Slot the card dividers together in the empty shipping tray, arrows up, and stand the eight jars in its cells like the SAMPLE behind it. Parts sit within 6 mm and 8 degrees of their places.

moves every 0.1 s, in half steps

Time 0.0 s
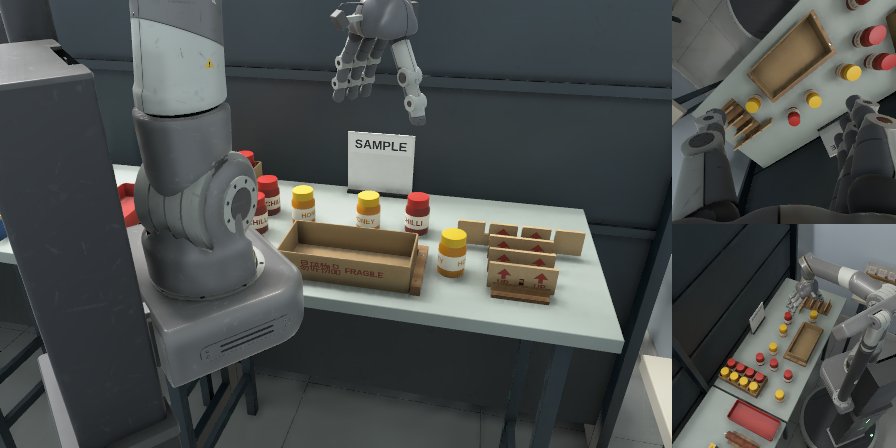C528 R519566485500600500445500583152t500408676i530590678m500590678r470590678e461476408

Rt500501500i500499500m500499500r500499500
R508508502500504500500t500509500i500491500m500491500r500491500
R522520504502510501500t500512500i500488500m500488500r500488500
R544538506502518501500t500511499i500489499m500489499r500489499
R564554510502526501500t500508499i500490499m500490499r500490499
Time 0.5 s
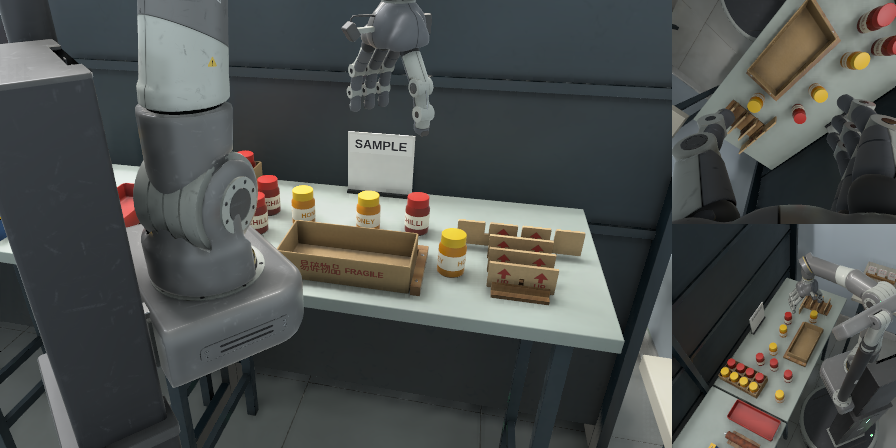C528 R526572486499600501453499589134t500420676i530577678m500577678r470577678e464476412

R574566512504530502500t500507500i500489500m500489500r500489500
R579570512504532500500t500507500i500488500m500488500r500488500
R579570512504534500500t500507500i500488500m500488500r500488500
R577568511506534501500t500507499i500488500m500488500r500488500
R579570512505534498500t500508499i500488500m500488500r500488500
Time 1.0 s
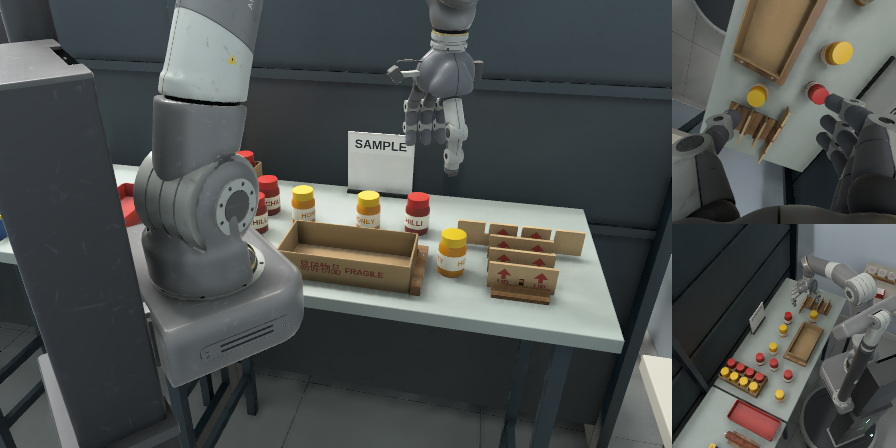C528 R545590490498600504480496598110t500428676i530561678m500561678r470561678e477481429

R579570512505534498500t500508499i500488500m500488500r500488500
R579570512505532498500t500509500i500488500m500488500r500488500
R579570512505532498500t500510500i500488500m500488500r500488500
R577570511505534498500t500511500i500488500m500488500r500488500
R576572513505534498500t500511500i500488500m500488500r500488500
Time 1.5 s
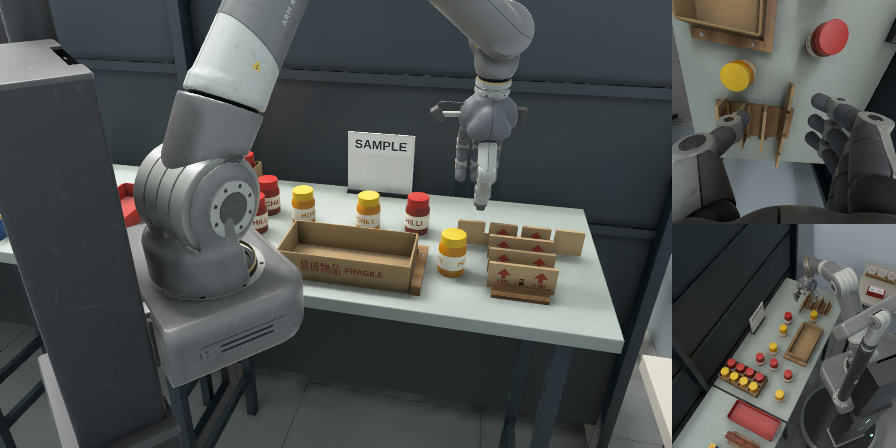C528 R569611493500600507515493599076t500442676i530542678m500542678r470542678e493492444

R568568511505524498500t500511500i500488500m500488500r500488500
R555560510504512497500t500512500i500488500m500488500r500488500e541542534
R538544505t500512500i500488500m500488500r500488500
R520528505t500512500i500489500m500489500r500489500
R510516503t500512500i500495500m500495500r500495500
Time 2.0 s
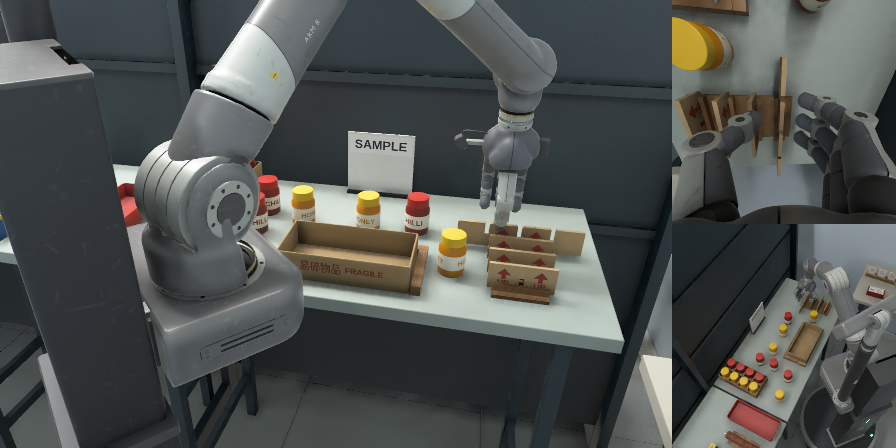C528 R580624495502600509524491597043t500458676i530525678m500525678r470525678e504502452

R504510500t500512500i500496500m500496500r500496500
Rt500512500
Rt500512500
R500500500t500503499i500497499m500497499r500497499
Rt500509497i500494498m500494498r500494498
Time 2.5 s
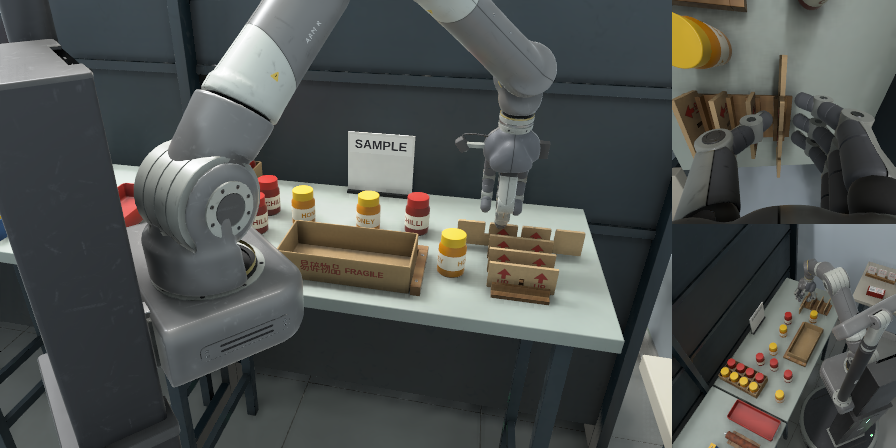C528 R581625495502600509524490597026t500472676i530522678m500522678r470522678e504503452

Rt500502500i500499500m500499500r500499500
R497500501t500508498i500497499m500497499r500497499
R492500503t500500501i500503501m500503501r500503501
R490500502t500502500i500501500m500501500r500501500
R493498501t500498502i500503501m500503501r500503501
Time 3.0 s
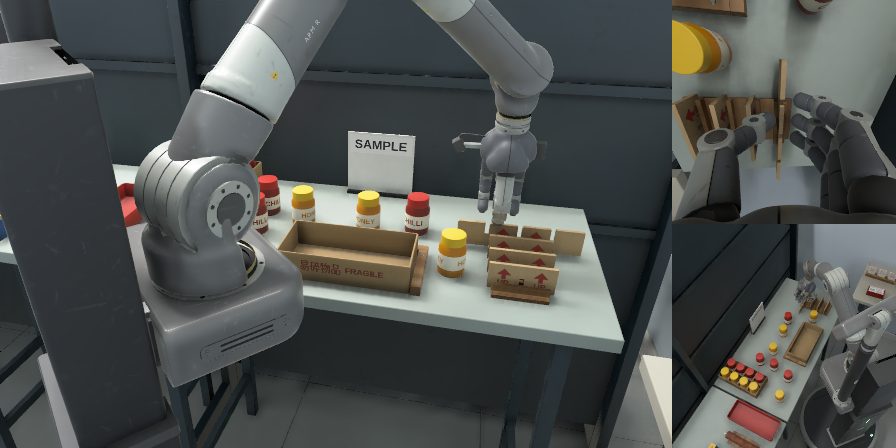C528 R579625496502600509524490597021t500476675i530521677m500521677r470521677e504502453

R497498501500502500500t500499501
hold
hold
R499514502t500505500i500495500m500495500r500495500
R497528501
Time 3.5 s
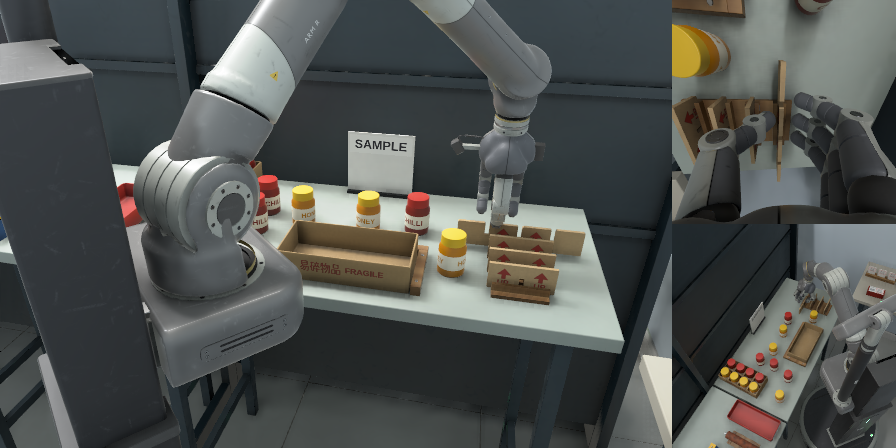C528 R579627496502600509524490597020t500477676i530520678m500520678r470520678e504503453

R498532499
R501530498t500505500i500495500m500495500r500495500
R501520498t500504500i500495500m500495500r500495500
R500512500t500504500i500495500m500495500r500495500
Rt500504500i500495500m500495500r500495500
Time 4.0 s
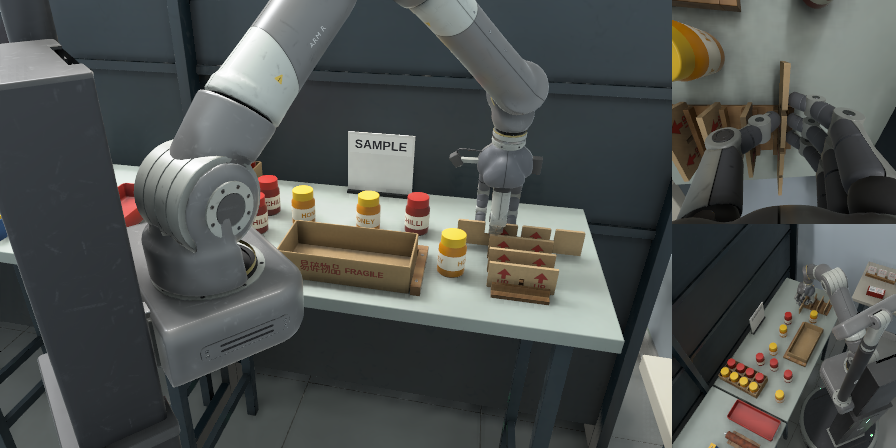C528 R579633496502600509524491597006t500483676i530513678m500513678r470513678e506505454

Rt500504500i500495500m500495500r500495500
Rt500499500i500495500m500495500r500495500
Rt500502499i500499499m500499499r500499499
Rt500507497i500498498m500498498r500498498
Rt500513495i500497498m500497498r500497498
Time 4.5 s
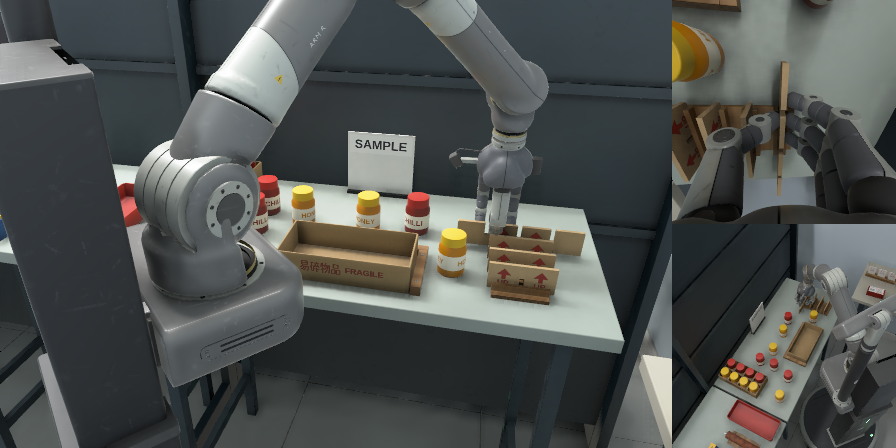C528 R579633496502600509524491597003t500484676i530511678m500511678r470511678e506505454

Ri500496498m500496498r500496498
R500498500i500495498m500495498r500495498
R500482500
R498462499
R490440497
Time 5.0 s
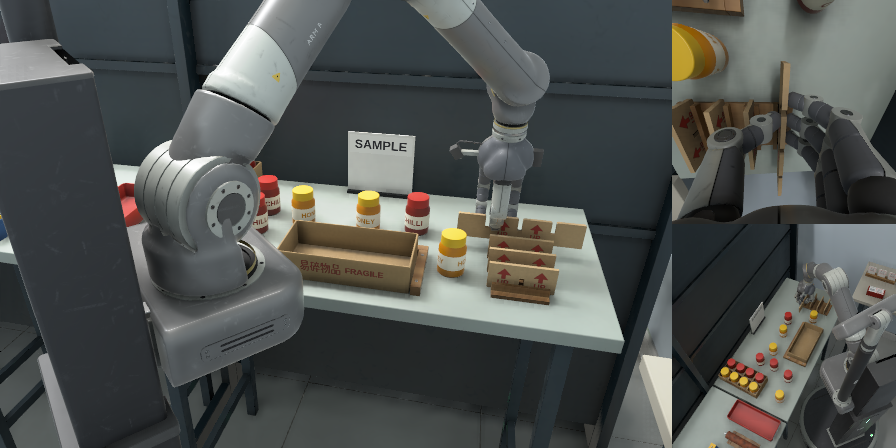C528 R578627496502600509524490597002t500485675i530511678m500511678r470511678e505503453

R478428496
R452432489500498500500
R425446485
R408464483500496500500
R402476482500492500500
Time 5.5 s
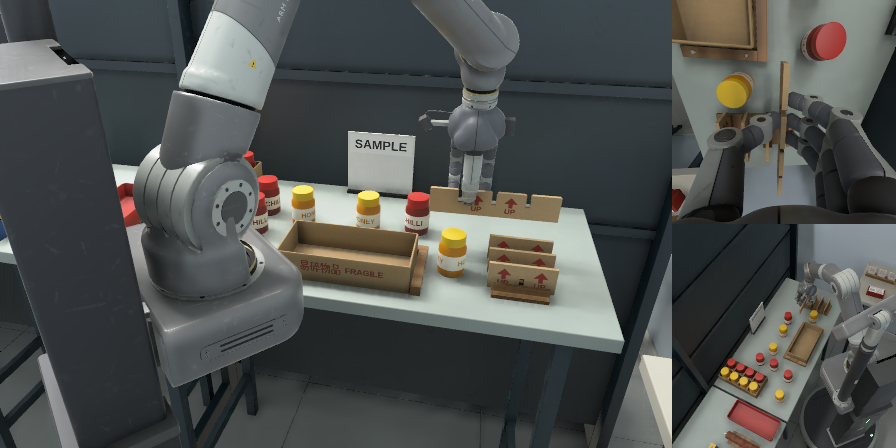C528 R563613493503599510523489597002t500485675i530511678m500511678r470511678e490490444

R400486481499490502500
R400492481499492502500
R400496481497492501500
R398498481497492501500
R399498479499492502500
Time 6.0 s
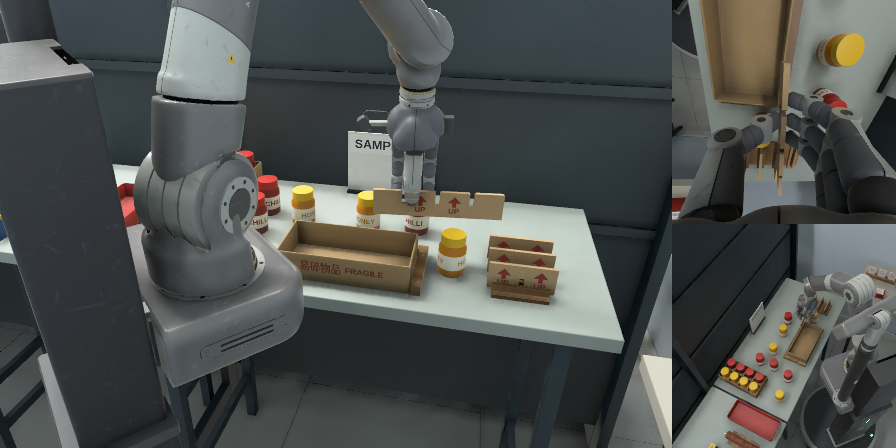C528 R535611488502599510514490598002t500485675i530511678m500511678r470511678e475481430

R401500480501490503500
R400500481499490502500
R400502481499492502500
R400506481500492500500
R404512481500492500500
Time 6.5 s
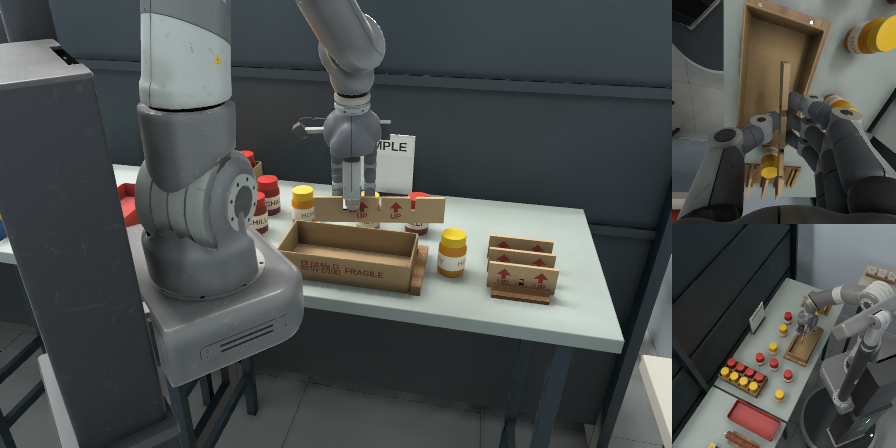C528 R504612482502599511505489599002t500485675i530511678m500511678r470511678e464476415

R419520484499494502500
R441526488
R467526495
R486522497
R495514497
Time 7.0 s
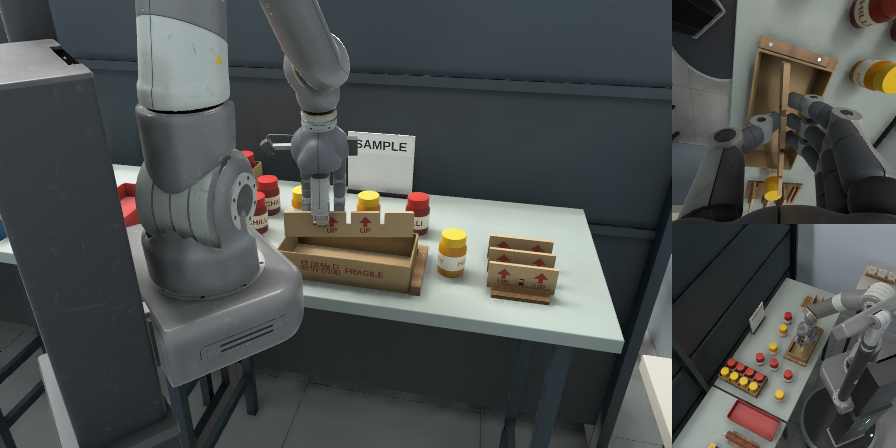C528 R492618480501599510503490599002t500485675i530511678m500511678r470511678e462476413

R498508499
hold
hold
hold
R503502499499500502500
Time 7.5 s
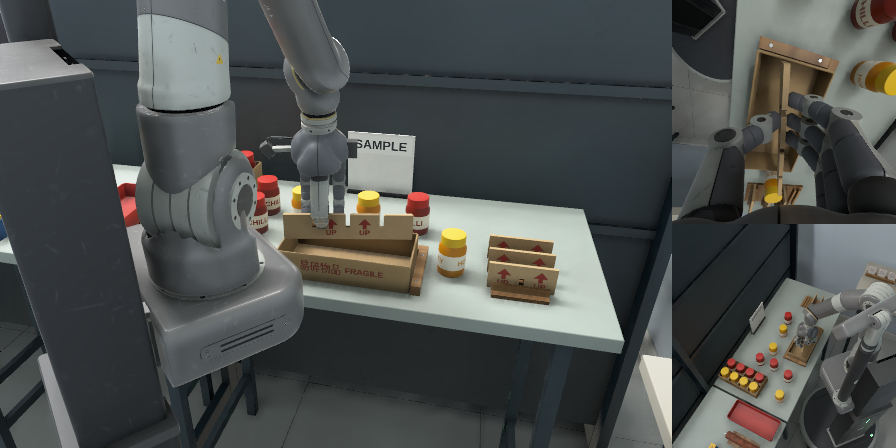C528 R492619480500599510503490599002t500485675i530511678m500511678r470511678e462476414

R505506498498500504500
R504512500
R502516501
R499520502500508500500
R500524504500516500500
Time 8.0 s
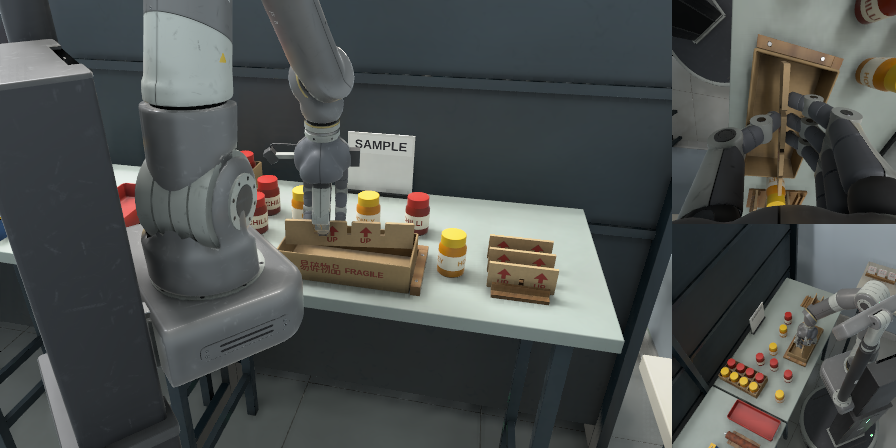C528 R493623480499600509508491599002t500485675i530511678m500511678r470511678e464477419

R501528507500520500500
R500530509500520500500
R500530509501518498500
R502530505501514498500e500510536
R501526503500508500500
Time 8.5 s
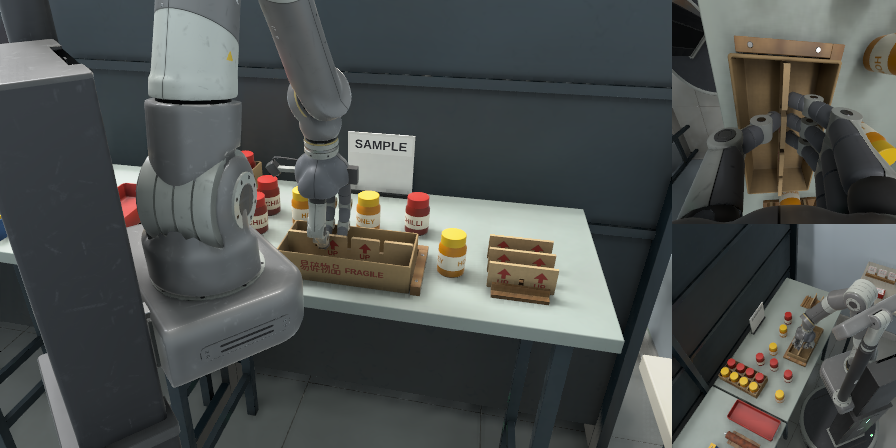C528 R493632482501600509524491597002t500485675i530511678m500511678r470511678e466479429

R500518500
R500510500
R500506500
R500502500
hold
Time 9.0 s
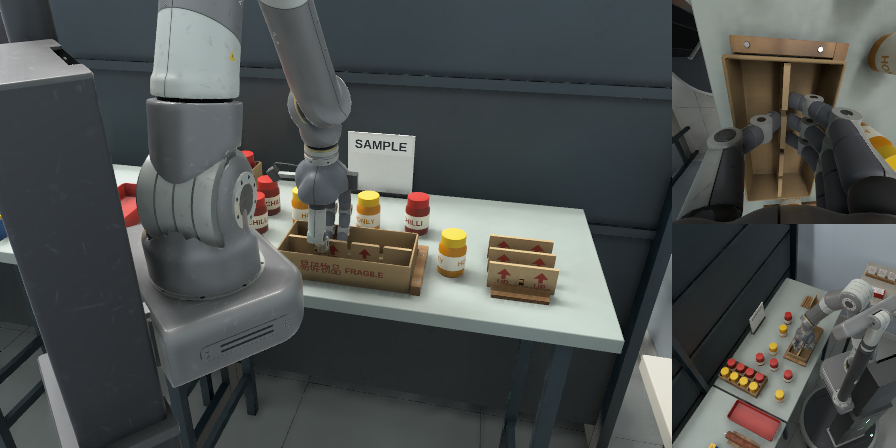C528 R493634482501600509524491597002t500485675i530511678m500511678r470511678e467480432

hold
Rt500505498i500497499m500497499r500497499
R500498500t500501500i500500501m500499500r500499500
Rt500498500i500502500m500502500r500502500
Rt500497500i500503500m500503500r500503500
Rt500496500i500504500m500504500r500504500
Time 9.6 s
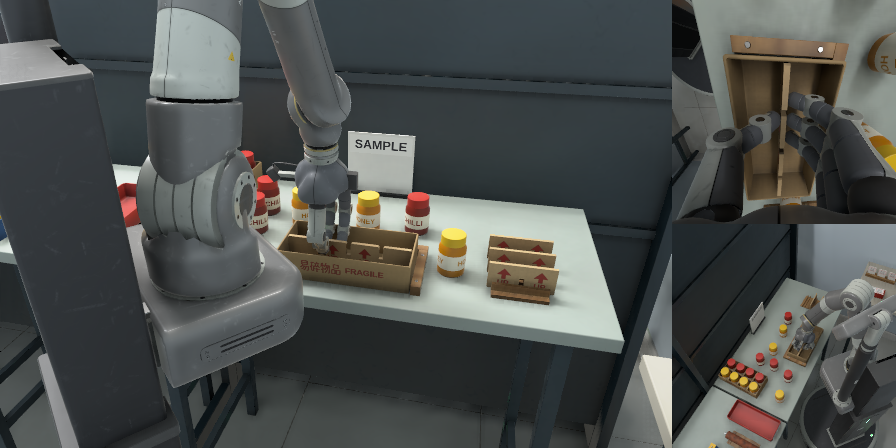C528 R493634482501600509524491597005t500483676i530512678m500512678r470512678e466480432

R500496500t500492500i500509500m500509500r500509500
R500480500i500508500m500509500r500509500
R504462500t500495500
R519446498i500503500
R538442499
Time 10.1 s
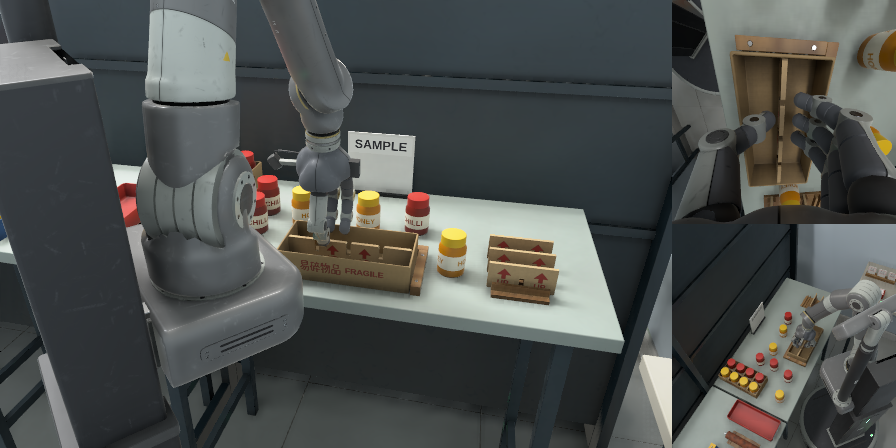C528 R495626482501600509524491597023t500476676i530521678m500522678r470522678e465478424

R570452499i500501500
R597468499500500500500
R607480500
R608488498
R606494497
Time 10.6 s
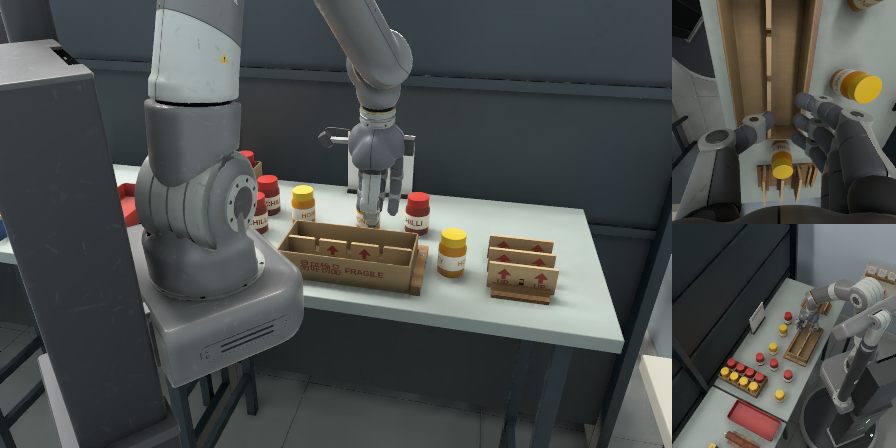C528 R520617481501600510524491597024t500476676i530522678m500523678r470522678e470479425

R608498498
R608500498
R607500500
R607500500
R608500498e551530537
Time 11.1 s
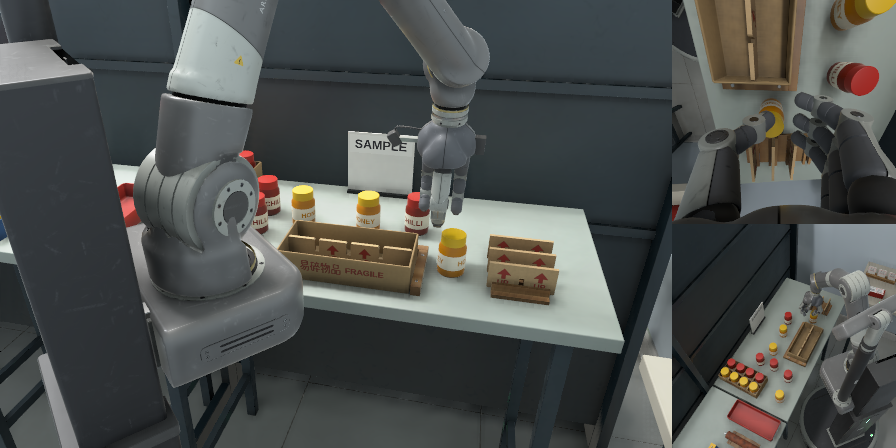C528 R547617481500600509524491597024t500476676i530522678m500523678r470522678e484485436

R608502498
R608504498500500496500
R608510498
R604514498501500498500
R592518499
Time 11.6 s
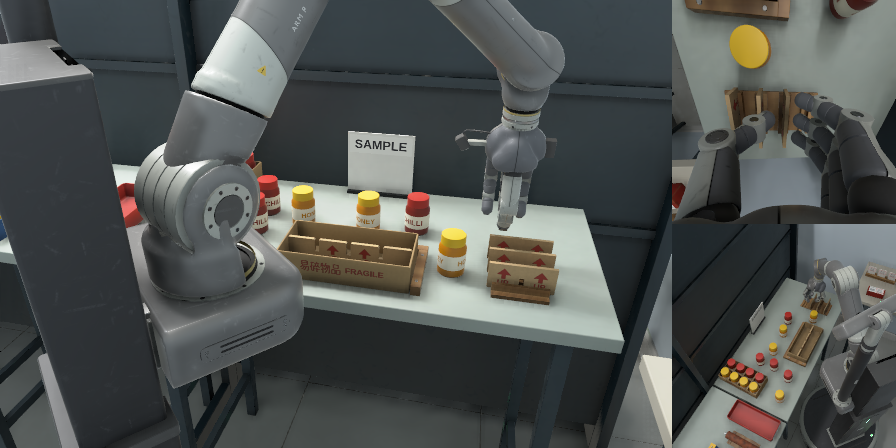C528 R580619480501600509524491597024t500476676i530522678m500523678r470522678e502496444

R574522499
R545522500
R522520500
R509512500
R500508500
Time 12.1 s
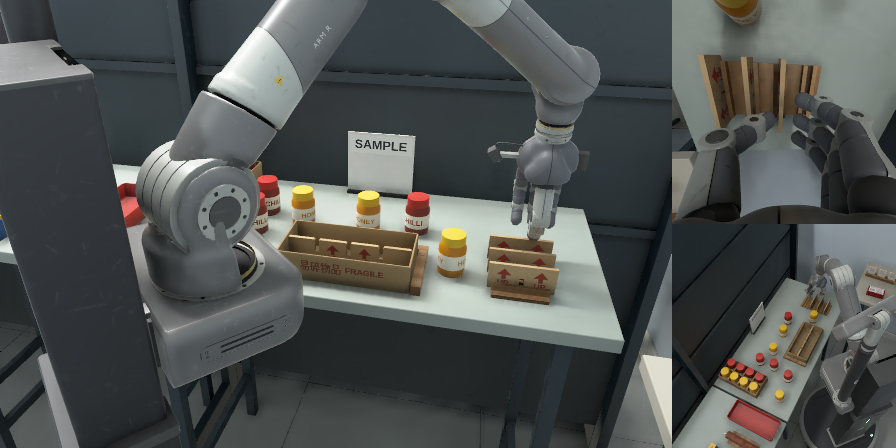C528 R592624480502600509524491597024t500476676i530522678m500523678r470522678e511504446

R498504499
hold
hold
R500512500t500505500i500495500m500495500r500495500
R499524502
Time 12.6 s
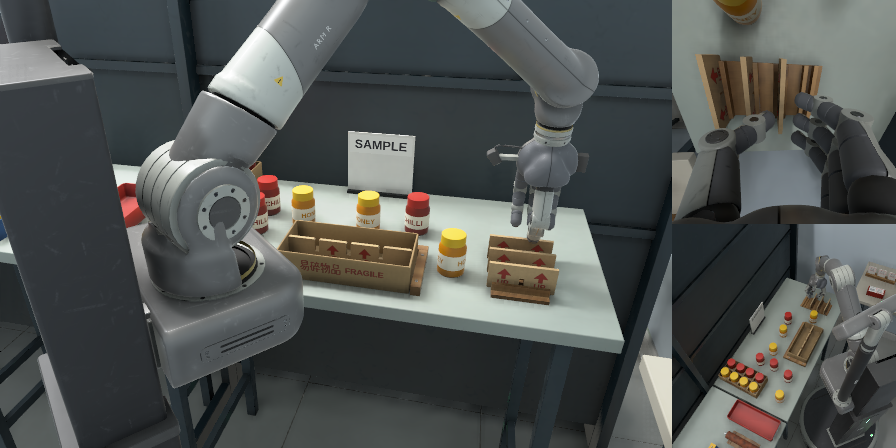C528 R592625480502600509524490597024t500476676i530522678m500522678r470522678e511504447

R499530502t500505500i500495500m500495500
R500526500t500505500i500495500m500495500r500495500
R499518497t500505500i500495500m500495500r500495500
R500510500t500505500i500495500m500495500r500495500
Rt500505500i500494500m500495500r500495500
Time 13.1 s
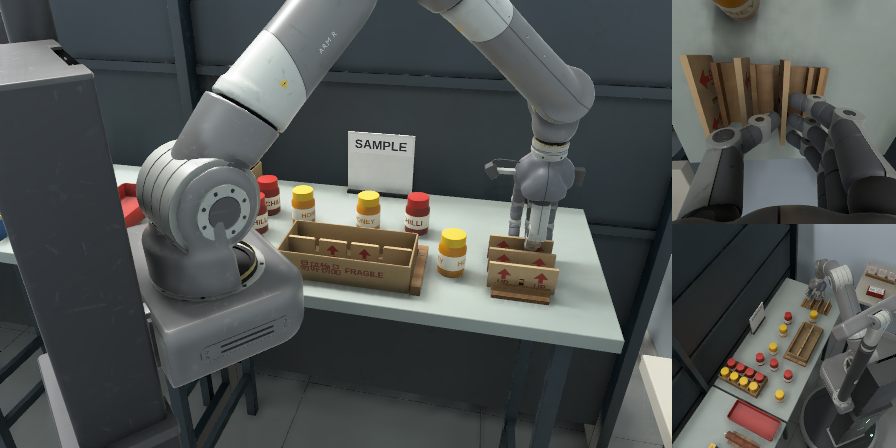C528 R592632480502600509524491597007t500484676i530514678m500514678r470514678e513506448

Rt500505500i500494500m500495500r500495500
R500500500t500500499i500499500m500495500r500495500
Rt500504498i500498499m500499499r500499499
Rt500508496i500496498m500498498r500498498
Rt500513495i500494498m500496498r500497498
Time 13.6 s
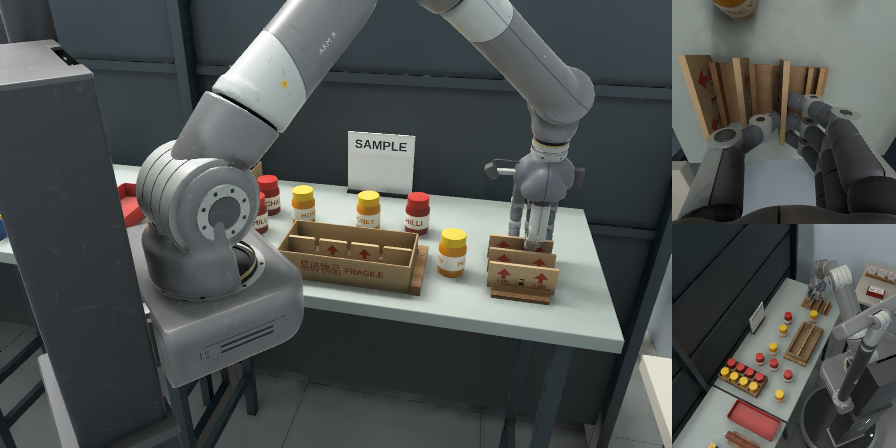C528 R592632480502600509524490597004t500484676i530511678m500511678r470512678e513507448

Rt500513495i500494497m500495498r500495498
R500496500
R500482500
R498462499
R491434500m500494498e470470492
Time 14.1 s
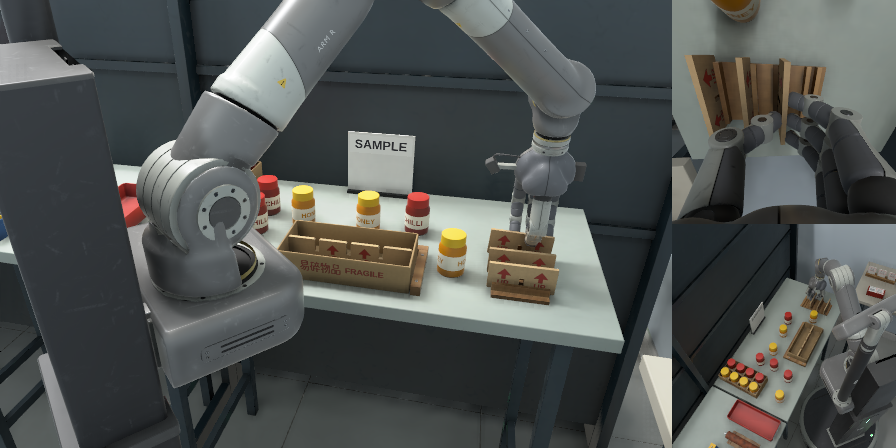C528 R592629480502600509524490597002t500486676i530511678m500512678r470512678e512505447

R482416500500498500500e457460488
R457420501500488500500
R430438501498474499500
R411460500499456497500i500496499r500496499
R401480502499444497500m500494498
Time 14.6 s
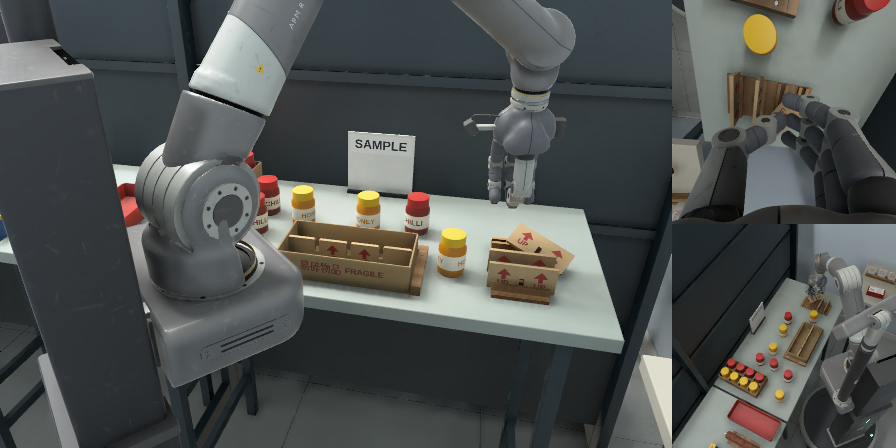C528 R577610481502599510504490599000t500492673i530506676m500511678r470507676e497491439

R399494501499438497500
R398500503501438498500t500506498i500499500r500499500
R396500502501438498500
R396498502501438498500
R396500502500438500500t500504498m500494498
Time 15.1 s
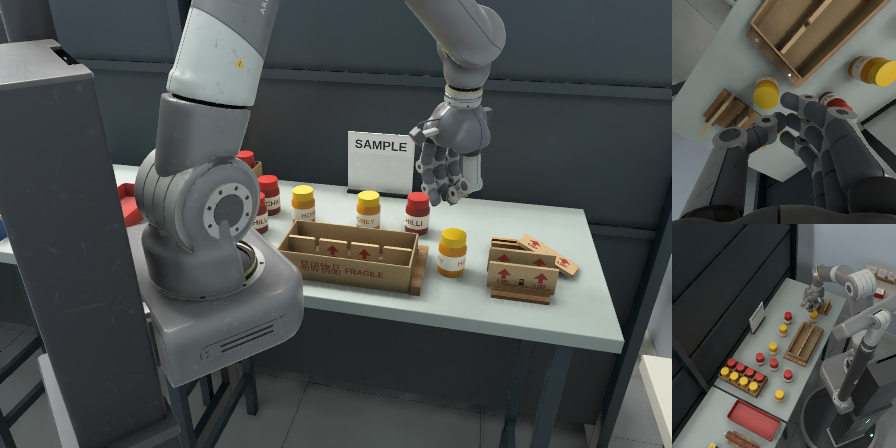C528 R548609481499599511447490584000t500492674i530504676m500511678r470505676e483482428

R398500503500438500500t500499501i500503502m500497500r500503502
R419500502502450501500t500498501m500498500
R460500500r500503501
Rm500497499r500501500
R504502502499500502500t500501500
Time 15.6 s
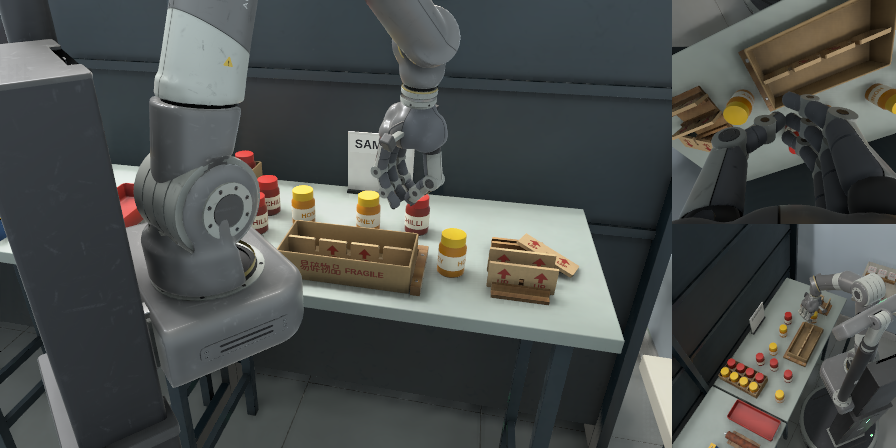C528 R531609481496599511422490561000t500490675i530506677m500511679r470508678e476479422

Rt500506498i500498499m500494498r500497499
Rt500504498m500495498r500498499
R504500497500502500500t500501500i500501500m500497499r500500501
R521504495500512500500t500496500i500505501m500501499r500505501
R540508491499524502500t500489501i500513501m500508499r500512501
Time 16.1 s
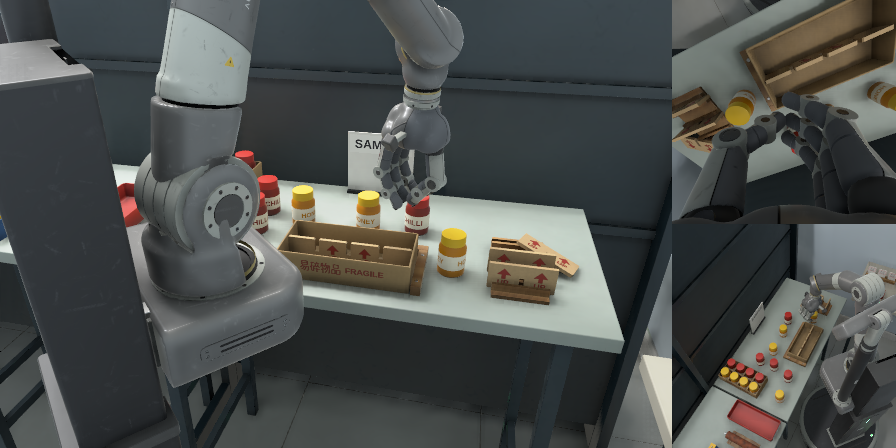C528 R533609481496599511424490564000t500490675i530507677m500511679r470508678e477479423

R567514486499540502500t500486501i500515501m500509499r500514500
R587518478497554501500t500487500i500512500m500511500
R597520475497558501500t500492500
R599520476499560502500i500503500r500503500
R599522476499562502500m500501500
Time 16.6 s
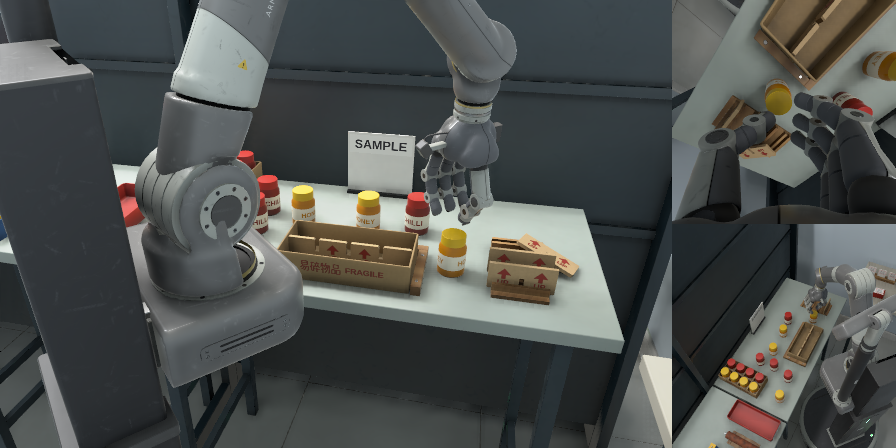C528 R557614476499599510463490592023t500476676i530522678m500522678r470522678e489485431

R599520476499560502500
R598520477499560502500
R594522477499558502500
R579524481502546501500
R562524484501532498500
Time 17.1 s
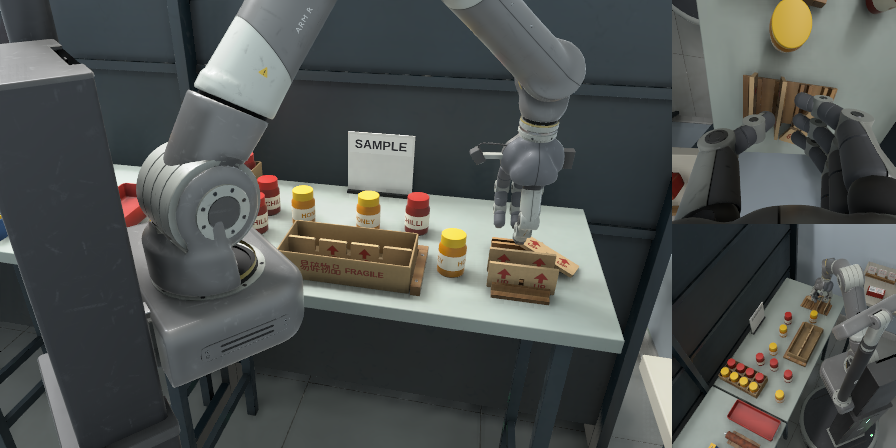C528 R583620469501600509517491598024t500475676i530522678m500523678r470522678e504495438

R538520490501516498500
R517516497
R505512498
R501506498
R500504500500500500500e498502508
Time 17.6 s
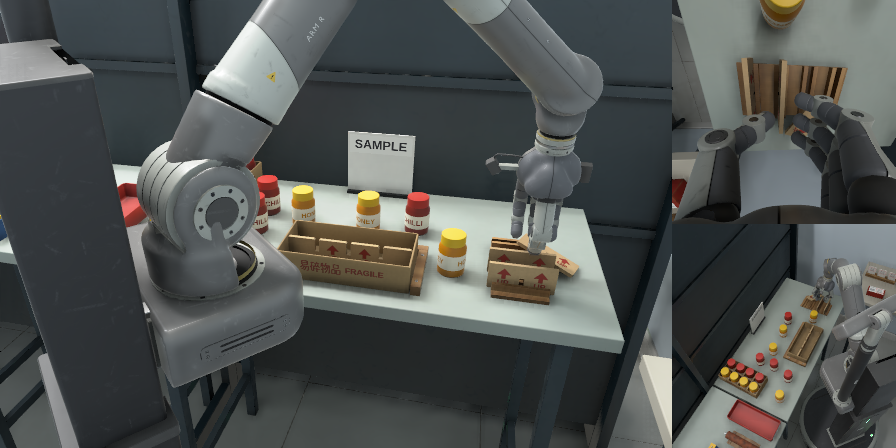C528 R588624468502600510524490597024t500475676i530522678m500523678r470522678e509498440

hold
hold
hold
R500512500t500504500i500496500m500495500r500496500
R499524502
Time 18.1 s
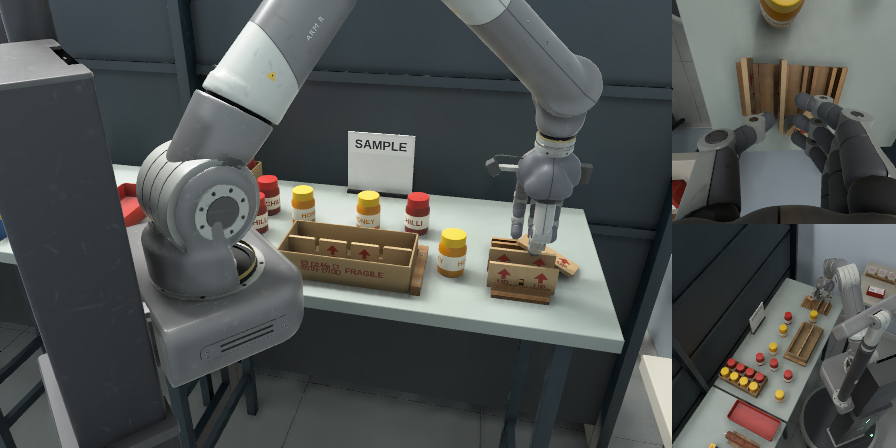C528 R588626468502600510524490597023t500476676i530522678m500522678r470522678e509499441

R499530502t500504500i500495500r500496500
R500526500t500504500i500495500m500495500r500495500
R501518498t500504500i500495500m500495500
R500510500t500504500i500495500r500495500
R500504500t500504500i500495500m500495500r500495500
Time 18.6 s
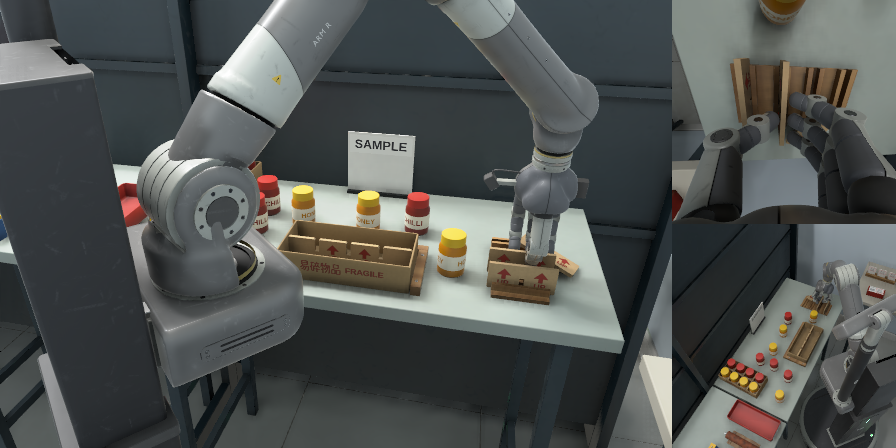C528 R588632468502600509524490597010t500481676i530515678m500515678r470516678e512502442

Rt500504500i500495500m500495500r500495500
Rt500504500i500495500m500495500r500495500
Rt500499500i500495500m500498500r500495500
Rt500503499i500499499m500499499r500499499
Rt500508496i500498498m500497498r500498498
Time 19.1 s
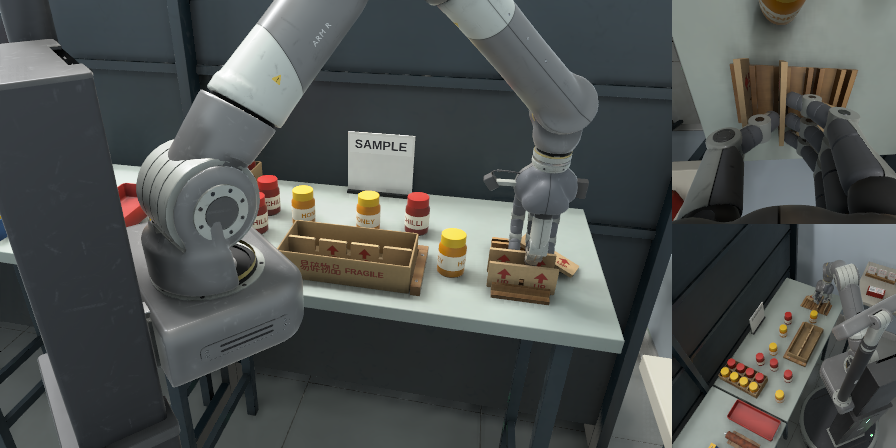C528 R588632468502600510524490597005t500483676i530510679m500511678r470510678e512502442

Rt500513495i500497498m500495498r500497498
R500496500i500495498m500495498r500496498
R500480500r500495498
R498460499m500494498
R496434500
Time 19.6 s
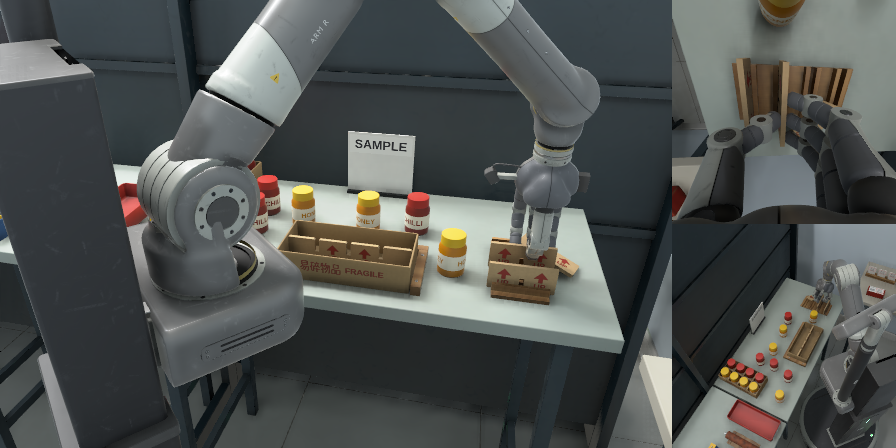C528 R588629468502600510524490597002t500485675i530510678m500511678r470511678e510500441

R488414501500498500500
R468416506498486499500
R445434511498470499500
R421464514499456497500
R405486515501444498500
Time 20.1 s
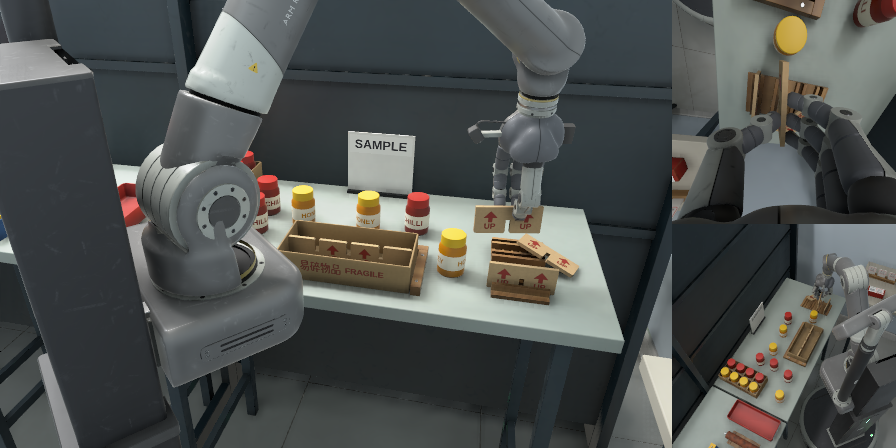C528 R579609470503599510508490599002t500485675i530510678m500511678r470511678e496488434

R398496516501440498500
R398500516499440497500
R397502518499438497500
R397500518501438498500
R398500516502440501500
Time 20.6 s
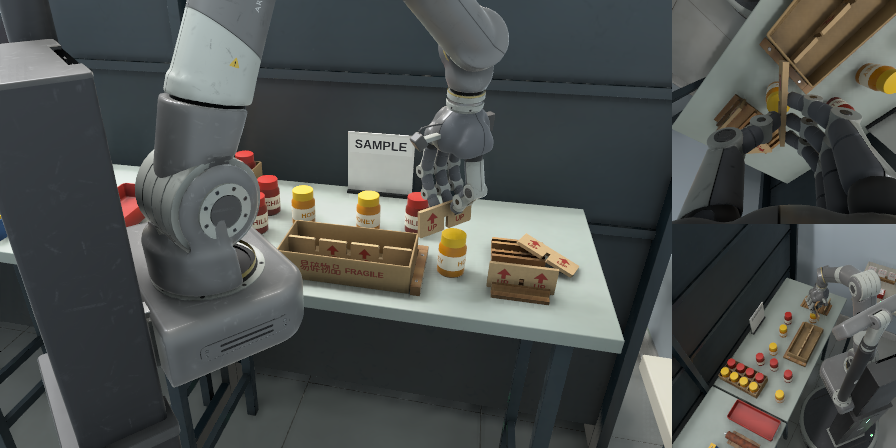C528 R548609475500599511447491584002t500485675i530510678m500511678r470511678e482481425

R398500516502440501500
R397500518503440499500
R397502518503440499500
R398506516502440501500
R403512516502442501500
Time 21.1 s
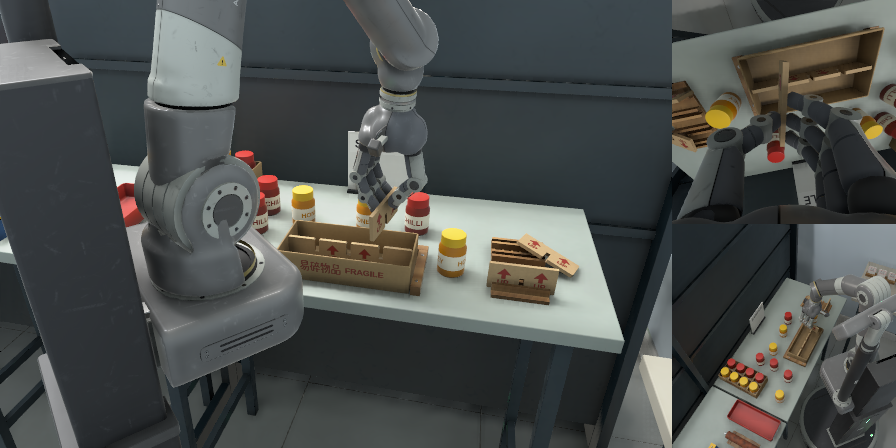C528 R522609479495599511411491546002t500485675i530510678m500511678r470511678e470477418

R420520514502462501500
R437526509502482501500
R463526506
R485522504
R496516500499500502500
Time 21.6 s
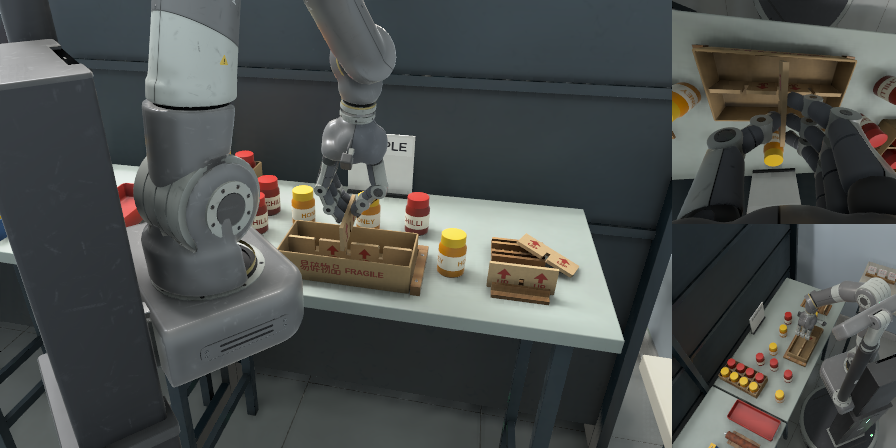C528 R505616482493599511403490522002t500485675i530510678m500511678r470511678e469477418

R500508500
R500502500
hold
hold
hold
R503504499501502503500
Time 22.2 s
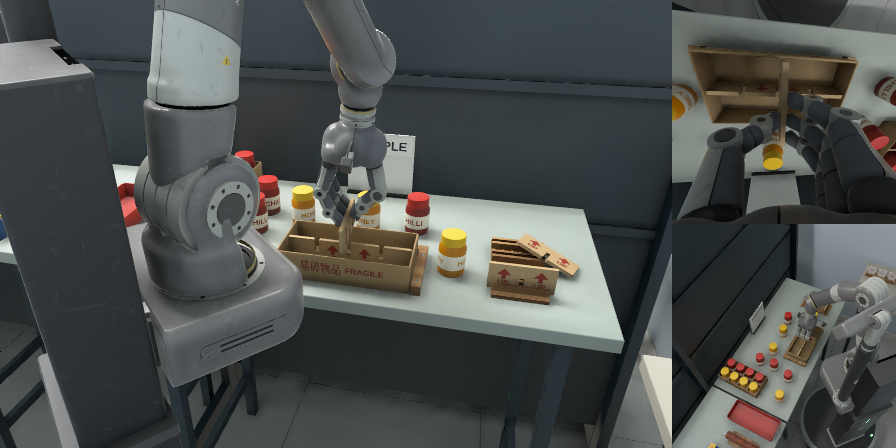C528 R504617482492599511403490522002t500485675i530510678m500511678r470511678e469477419

R503508499
R503510499
R500510500
R500508500
R501506498499502502500
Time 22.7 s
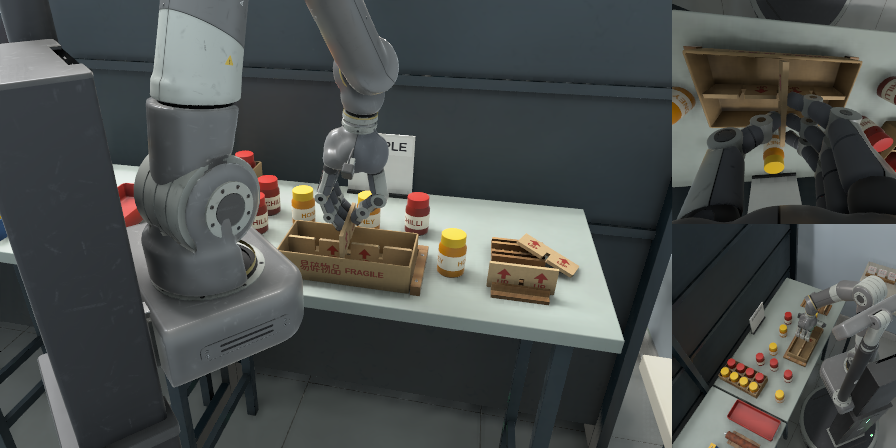C528 R505619482491599511403489523002t500485675i530510678m500511678r470511678e471478421

R500506500495502502500
R500508504490500502500
R501514507487500503500
R503520508490500502500
R500528504e513512531
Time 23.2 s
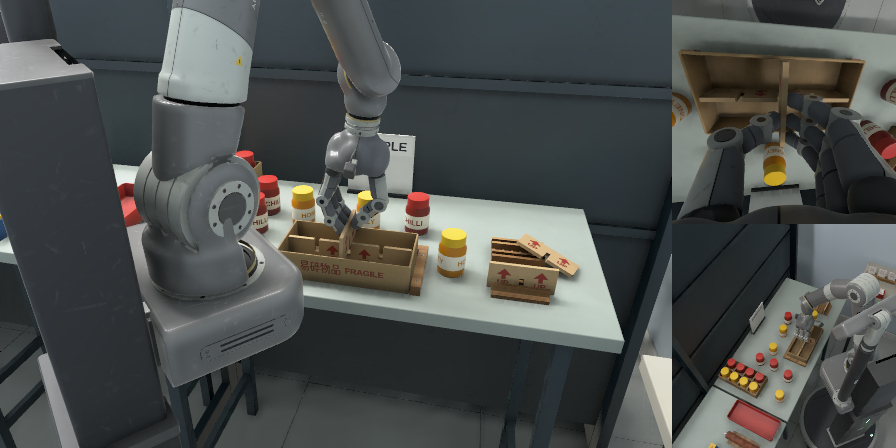C528 R505623483489599503404489524002t500485675i530510678m500511678r470511678e475480427

R500532500e511510528
R500532500500500500500
R500532500
R500528500
R499524497
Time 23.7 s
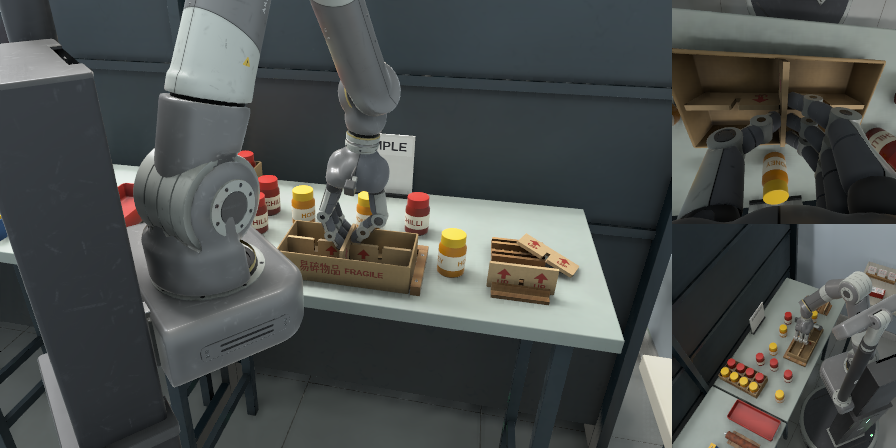C528 R505631483489599502404489524002t500485675i530510678m500511678r470511678e479483434

R499518497
R500512500
R500506500
hold
hold
Rt500505498i500497499m500497499r500497499
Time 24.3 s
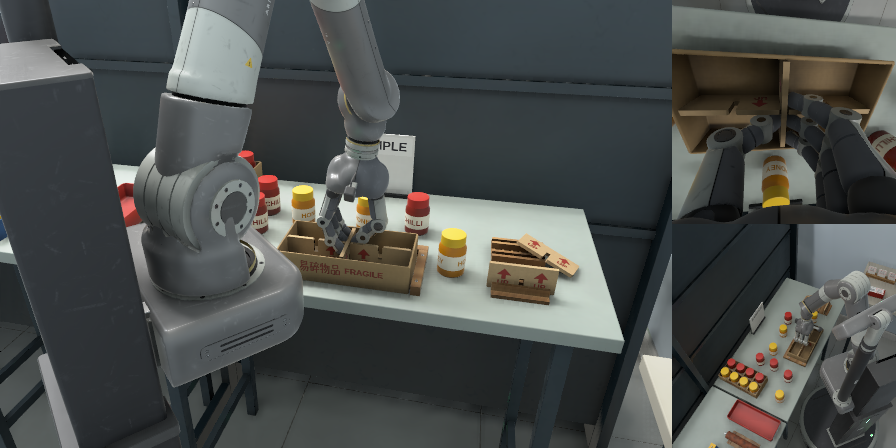C528 R505633483489599502404489524002t500485675i530510678m500511678r470511678e481483435

Rt500501500i500499500m500499500r500499500
Rt500498500i500501500m500502500r500502500
Rt500497500i500503500m500503500r500503500
R500500500t500496500i500504500m500504500r500504500
R500496500t500492500i500510500m500509500r500508500
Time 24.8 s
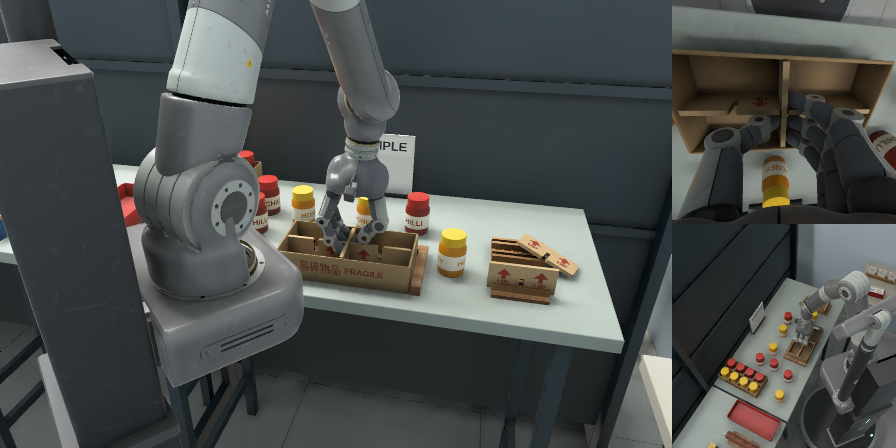C528 R505633483489599502404489524008t500482676i530513678m500514678r470514678e481483435

R500480500t500492500i500510500m500509500r500508500
R503462499i500507500
R517448493t500497500
R538444487500504500500i500501500
R566456479500524500500r500501500
